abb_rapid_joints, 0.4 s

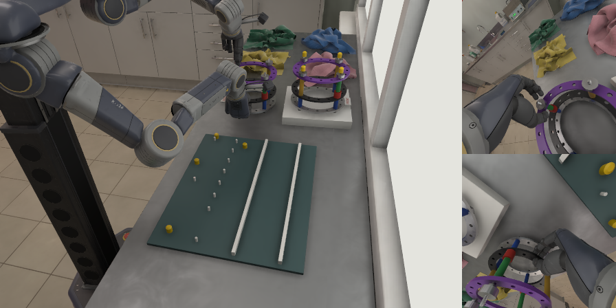R joints -4 53 -62 66 60 -63 152, 496 211 52, 12 94 -31, -4 -30 -95, 0, tips 15 39 123, 24 54 125, 6 53 126, -10 43 56, -22 42 51. L joints 53 95 -100 97 67 -106 135, 459 358 138, 0 0 -100, 4 -100 0, 35, tips 15 -22 124, 24 -72 126, 6 -72 125, -10 -40 66, -21 -39 60. Torso joints 659. Base. Camera 548 -823 641, -9 78 -62, 100 8 -4
T_ROB_R: MoveAbsJ [-4.3,52.7,-62.4,65.8,60.3,-63.0,152.4], vmax, fine, tool0;
T_ROB_R: g_MoveTo 0.0;
T_ROB_R: Set_thumb [14.9,39.3,123.4];
T_ROB_R: Set_index [24.0,53.7,124.9];
T_ROB_R: Set_middle [6.0,52.6,125.8];
T_ROB_R: Set_ring [-10.0,43.5,55.6];
T_ROB_R: Set_little [-22.0,41.7,50.6];
T_ROB_L: MoveAbsJ [53.1,94.7,-100.1,97.4,67.3,-105.9,134.5], vmax, fine, tool0;
T_ROB_L: g_MoveTo 34.8;
T_ROB_L: Set_thumb [15.2,-22.0,124.2];
T_ROB_L: Set_index [23.8,-72.1,125.6];
T_ROB_L: Set_middle [6.1,-71.5,125.1];
T_ROB_L: Set_ring [-9.6,-40.5,66.2];
T_ROB_L: Set_little [-21.0,-38.8,59.8];
Set_torso [659.3];
Set_base [0.0,0.0,0.0];

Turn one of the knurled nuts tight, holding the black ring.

T_ROB_R: MoveAbsJ [-4.4,52.9,-62.4,65.7,60.4,-63.3,152.5], vmax, fine, tool0;
T_ROB_R: Set_thumb [16.9,65.1,112.0];
T_ROB_R: Set_index [21.7,44.6,121.0];
T_ROB_R: Set_middle [4.0,28.1,107.3];
T_ROB_R: Set_ring [-10.3,42.9,55.8];
T_ROB_R: Set_little [-21.7,41.6,50.5];
T_ROB_L: MoveAbsJ [53.0,95.0,-100.3,97.2,67.7,-105.7,134.5], vmax, fine, tool0;
T_ROB_L: g_MoveTo 26.2;
T_ROB_L: Set_thumb [15.2,-26.0,124.2];
T_ROB_L: Set_index [23.8,-66.1,125.6];
T_ROB_L: Set_middle [6.1,-66.5,125.1];
T_ROB_L: Set_little [-20.7,-38.7,59.9];
